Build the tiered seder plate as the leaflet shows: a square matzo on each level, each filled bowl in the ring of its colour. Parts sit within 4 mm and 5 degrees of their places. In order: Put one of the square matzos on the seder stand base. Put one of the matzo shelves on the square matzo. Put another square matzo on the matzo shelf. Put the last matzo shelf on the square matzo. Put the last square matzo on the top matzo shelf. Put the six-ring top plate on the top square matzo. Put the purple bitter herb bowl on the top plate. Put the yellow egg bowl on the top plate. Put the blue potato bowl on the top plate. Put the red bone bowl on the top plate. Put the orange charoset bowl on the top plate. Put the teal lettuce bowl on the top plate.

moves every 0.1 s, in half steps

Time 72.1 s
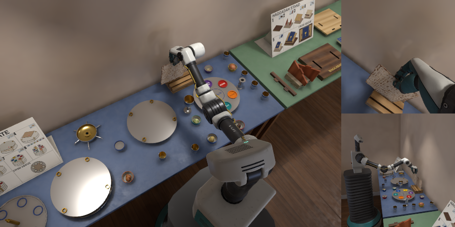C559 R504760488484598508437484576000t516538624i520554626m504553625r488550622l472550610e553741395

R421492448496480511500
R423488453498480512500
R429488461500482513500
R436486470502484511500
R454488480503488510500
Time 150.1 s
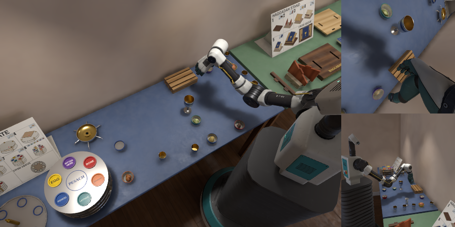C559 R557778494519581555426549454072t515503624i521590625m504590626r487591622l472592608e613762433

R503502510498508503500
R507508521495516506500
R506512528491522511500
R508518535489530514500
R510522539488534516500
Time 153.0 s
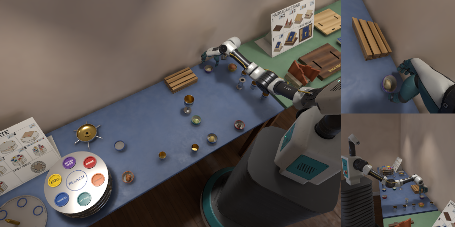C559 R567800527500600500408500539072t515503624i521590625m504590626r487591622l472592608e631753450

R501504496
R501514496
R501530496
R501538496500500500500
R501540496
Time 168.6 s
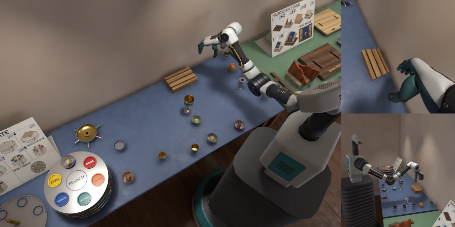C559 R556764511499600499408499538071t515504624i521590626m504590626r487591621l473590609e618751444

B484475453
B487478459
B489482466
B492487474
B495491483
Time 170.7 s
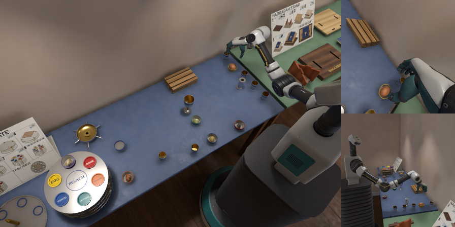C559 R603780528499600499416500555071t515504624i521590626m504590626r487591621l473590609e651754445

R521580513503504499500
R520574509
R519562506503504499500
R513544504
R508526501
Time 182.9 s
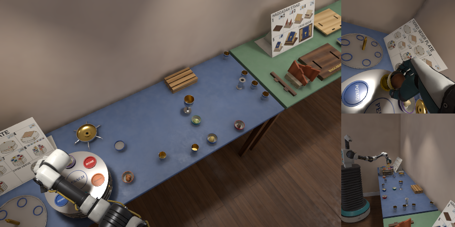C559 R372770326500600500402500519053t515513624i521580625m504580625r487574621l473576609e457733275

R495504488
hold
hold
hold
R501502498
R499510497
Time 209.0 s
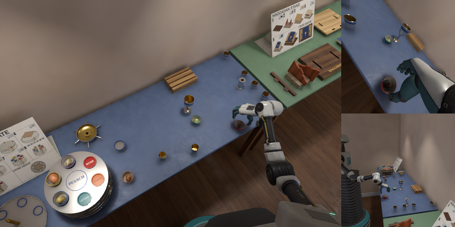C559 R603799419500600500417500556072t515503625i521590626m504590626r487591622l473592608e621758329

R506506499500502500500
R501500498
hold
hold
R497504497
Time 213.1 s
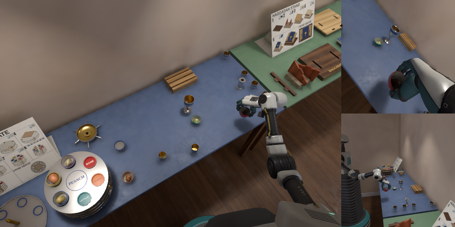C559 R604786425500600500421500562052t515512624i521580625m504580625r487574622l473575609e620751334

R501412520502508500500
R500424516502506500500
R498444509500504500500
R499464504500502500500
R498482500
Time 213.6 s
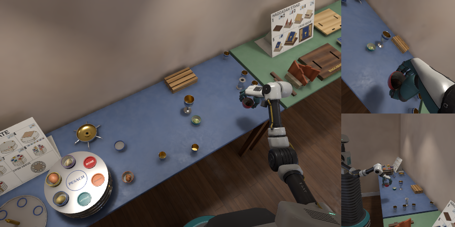C559 R605770429500600501425500566052t515512624i521580625m504580625r487574622l473575609e619743339

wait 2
R499496496
hold
B500500502
B500502508
B501504518
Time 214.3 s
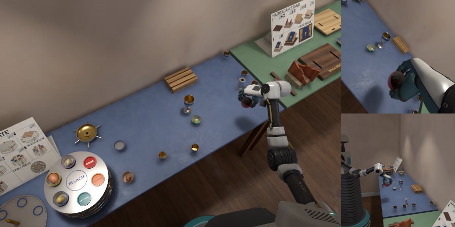C559 R602769429500600501423499564052t515512624i521580625m504580625r487573622l473575609e618742339

B501505527
B501507536
B501509544
B501510551
B501511559
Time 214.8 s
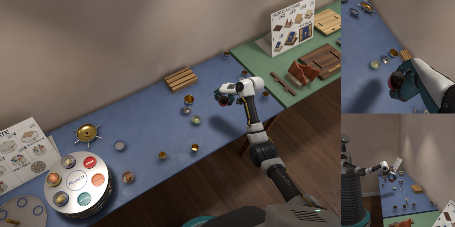C559 R568769430500600501414499551052t515512624i521580625m504580625r487573622l473575609e601742344

B502513565
B502514571
B501515575
B501515577
B502515579
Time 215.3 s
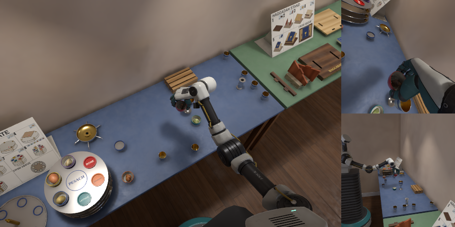C559 R516769421500600501404500528052t515512624i521580625m504580625r487573622l473575609e567742345

B502516580
B501516580
B501516580
B501515578
B502514573
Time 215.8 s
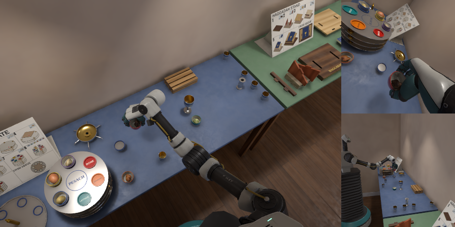C559 R454769390500600501400500495052t515512624i521580625m504580625r487573622l473575609e531742336

B502513569
B501513565
Rt499518498 B501512558
B501510552
B501508542
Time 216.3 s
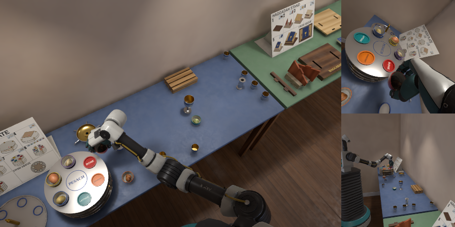C559 R420769358499600501404500473052t514512624i521579625m504580625r487573622l473575609e505742322

B501507534
B501505526
B501503516
B500501508
hold
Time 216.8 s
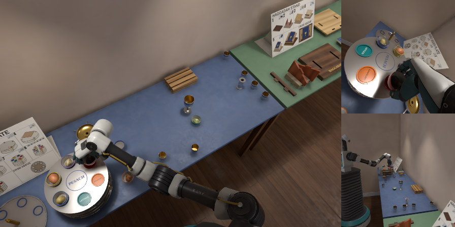C559 R411770346499600501406500466052t514512624i521579625m504580625r487573622l473575609e497742315

hold
hold
hold
Rt502519497i500491499m500493499
hold
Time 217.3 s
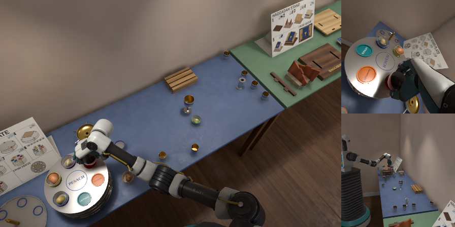C559 R411769347499600500406500466052t514512624i521580625m504580625r487573622l473575609e497742315

hold
R501496499500502500500
R497498500500504500500
R493500501500508500500
R490500501500510500500
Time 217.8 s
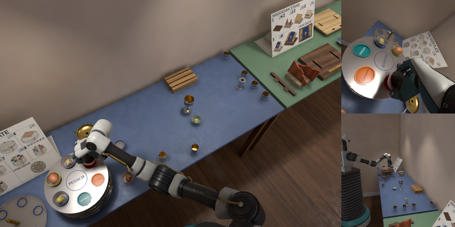C559 R410770347499600500405499469052t515513624i521580625m504580626r487573622l473575609e496742315

R489502502501512499500
R489500502501512499500
R490498501500510500500
R493498498
R497498497501502501500
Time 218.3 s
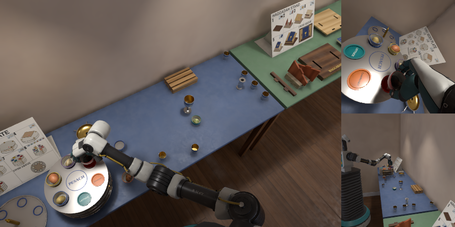C559 R407771348500600500403500477052t515513624i521580625m504580626r487573622l473575609e495740314

hold
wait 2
R503496497
R503500497
R503506497499500499500
R503514497
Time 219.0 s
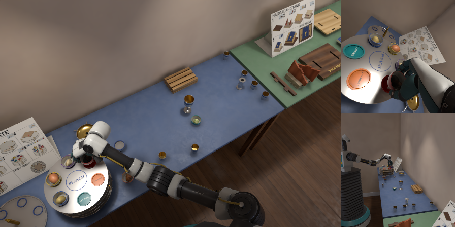C559 R407772348500600500403500478052t515513624i521580625m504580626r487573622l473575609e495740314

R503522497
R503530494
R502528496
R502520496
R503510497
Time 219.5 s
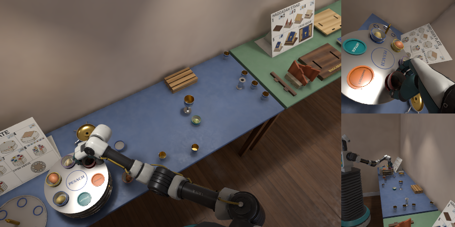C559 R407779348500600500403500478052t515513624i521580625m504580626r487573622l473575609e496742313

R503504497t500509499i500495499m501496499
Rt499500500i500499500m500499500
Rt500498500i500502500m500502500r500502500l500502500
Rt500496500i500504500m500504500r500505500l500505500
Rt500494500i500507500m500507500r500513500l500513500
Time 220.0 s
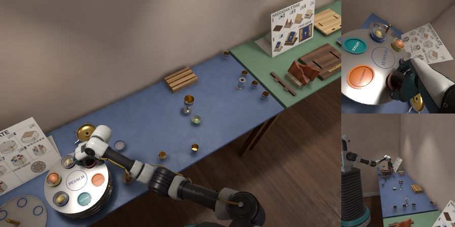C559 R407780348500600500403500478057t515510624i521582625m504582626r487575622l473577609e496743313

Rt500495500r500512500l500510500
Rt500498500i500502500m500503500
Rl500502500
Rt500501500l500502500
Rm500499500
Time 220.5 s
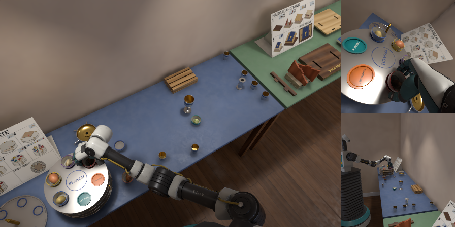C559 R407780348500600500403500478066t515506624i521587625m504587626r487587622l472589609e496743313

R502496496
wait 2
R503486497
R503474497
R506456500499502501500
R513442502t500497500i500504500m500504499r500504500l500503499
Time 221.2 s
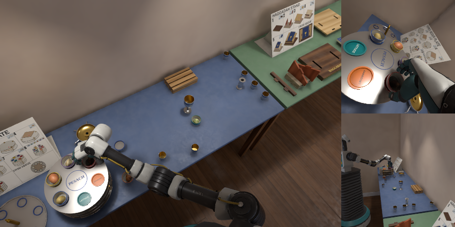C559 R407776348500600500402500478065t515507624i521587625m504587626r487587622l473589609e496742313

R531438507500500503500
R551446511m500503500l500503499
R574468516
R589488514
R593512510
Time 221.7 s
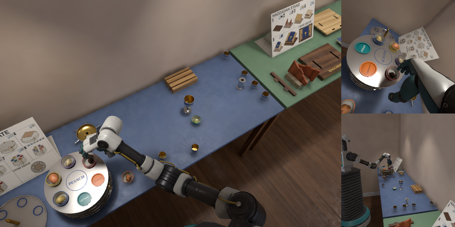C559 R421766351498600500402498478072t515504624i521590625m504590625r487591622l473592608e505751319

R589528505501500499500
R584544499502500496500
R577550495
R568558489500500497500
R560566483
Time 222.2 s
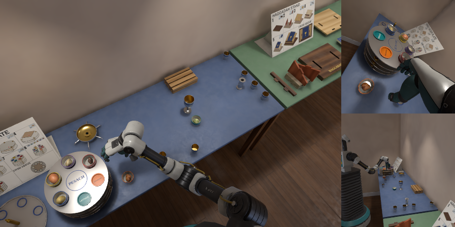C559 R441776352500600501402500478072t515504624i521590625m504590625r487591622l473592608e526766324

R548572469500500497500
R533574459
R519570453500500500500
R509564454499500501500
R504546463
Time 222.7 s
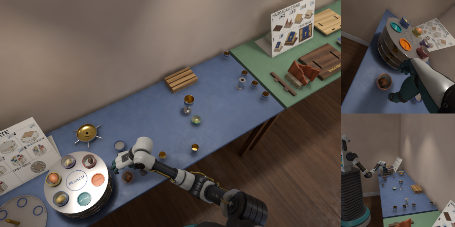C559 R450796342500600501402500478072t515504624i521590625m504590625r487591622l473592608e538777316

R502526476499500501500
R500510489
R500502494
hold
hold
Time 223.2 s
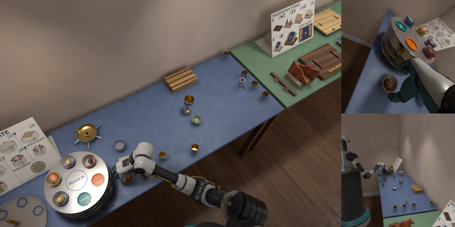C559 R450800339500600500402500479072t515504624i521590625m504590625r487591622l473592608e539779313

hold
R500504497
R500514497500498500500
R500530497
R500538497
R501542499
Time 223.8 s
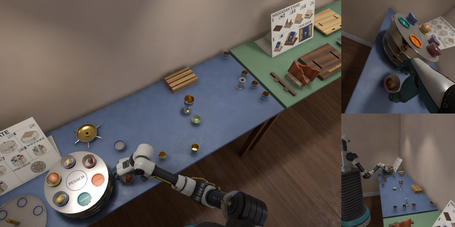C559 R450806339500600500403500478072t515504624i521590625m504590625r487591622l473592608e540780312

R501538499
R501528499
R503516497
R501504499
R500500497
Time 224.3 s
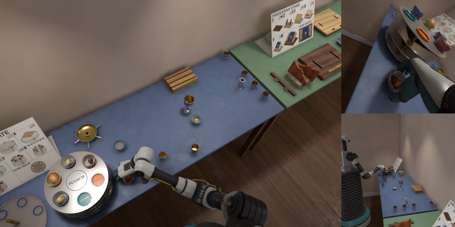C559 R450813339500600500403500478072t515504624i521590625m504590625r487591622l473592608e541781310

hold
Rt500506500i500494500m500495500r500495500l500495501
hold
Ri500494500m500495500r500495500l500494501
Rt500505500i500494500m500495500r500495500l500495500
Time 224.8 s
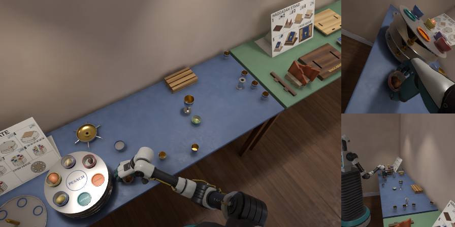C559 R450813339500600500403500478061t515509624i521585625m504586625r487586622l473587609e541781310

R501496499t500504500i500495500m500495500r500495500l500495500
Rt500504500i500495500m500495500r500495500l500496500
Rt500499500i499500500m500498500r500495500l500496500
Rt500506500i500497500r500495500
Rt501514499i500494500m500498499
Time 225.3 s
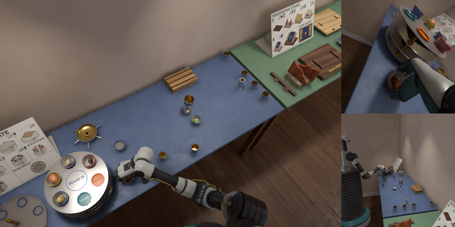C559 R450813339500600500403500478056t515510624i521581625m504582626r487579622l473580609e541781310

Rt501519498i500491499m500496499
hold
Rt501517498i499489499m500493499r500498500l500498500
hold
hold
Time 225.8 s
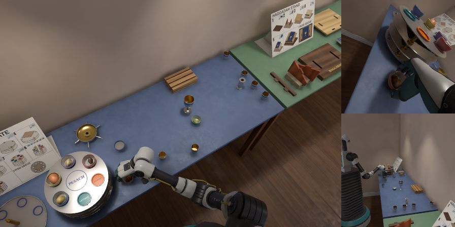C559 R450813339500600500403500478053t515513624i521581625m504582625r487576622l473578609e541781310

R500488497
R501480499
R501464499501500499500
R503450500
R503432506
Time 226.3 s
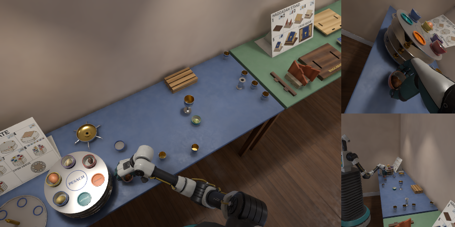C559 R450807339500600500403500478053t515513624i521581625m504582625r487575622l473577609e540780311

R505420512
R501408510500498500500
R494402508
R482404501
R468410492
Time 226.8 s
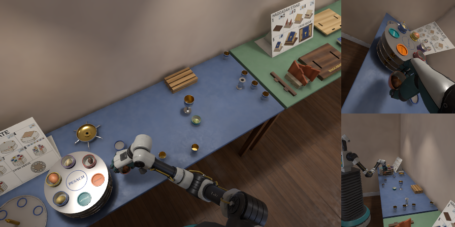C559 R449785342500600501403501477053t515513624i521581625m504582625r487575622l473577609e534774319

R450424478
R436438469
R425456460
R420470454500500503500
R423482451
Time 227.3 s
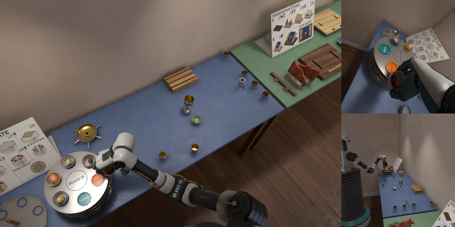C559 R432772334500600500403500477053t515513624i521581625m504582625r487575622l473577609e512765309

R434490455501502501500
R452494465501502499500t500517497i500489499m501494499
R470496476
R486494488
R499496496501500501500
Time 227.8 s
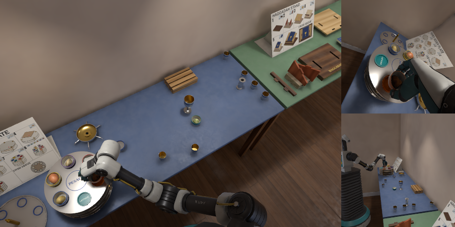C559 R420771327501600500403501478053t514513624i521581625m504582625r487575622l473577609e503760301

hold
hold
hold
R500502497
R502510496
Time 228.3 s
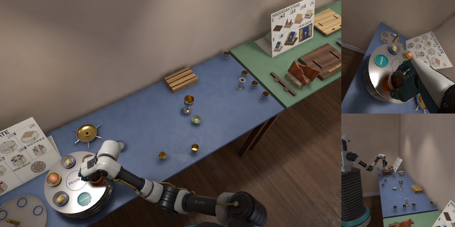C559 R420772327500600500403500478053t514513624i521580625m504582625r487575622l473577609e503760301

R502520496
R503526494
R502528496
R502524496499500501500
R502514496
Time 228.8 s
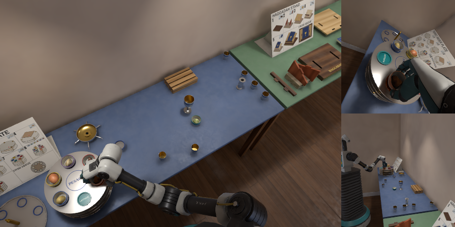C559 R420779326500600500403500478053t514513624i521580625m504582625r487575622l473577609e506763300

R503508497t501513499i499492499m500495499
R501502499t500504500i500497500m500498500
Rt500499500i500501500m500501500r500501500l500501500
Rt500497500i500503500m500503500r500504500l500504500
Rt500496500i500505500m500505500r500506500l500505500
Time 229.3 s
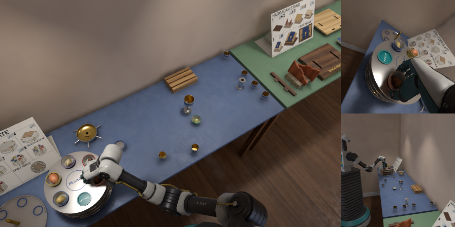C559 R420780327500600500403500478057t514511624i521582625m504583626r487576622l473579609e506764300

Rt501493500i500507500m500507500r500512500l501508500
Rt501496500i500504500m500503500l500506500
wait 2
Rl500501500
hold
Rl500501500
Rl500502500
hold
R502492496
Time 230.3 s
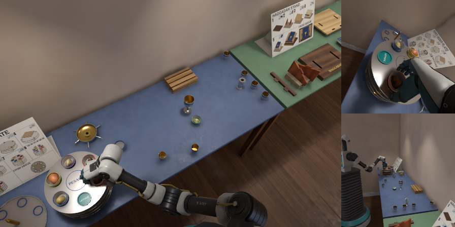C559 R420780327500600500403500478067t515506624i521588625m504588626r487588622l473590609e506764300

R502482496
R503464500500502500500
R510448507501506499500
R520440522501514499500t500498500i500503500m500503500r500503500l499503499
R532446538500522500500
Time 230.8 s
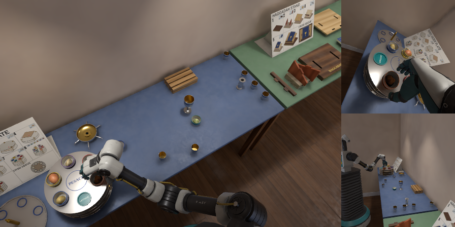C559 R423770330500600500401500484069t515505624i521589625m504589626r487590622l473591609e505762301

R547458554500532500500m500502500
R560476565499542499500
R568494568497546497500
R572504570497548497500
R575512570497548497500
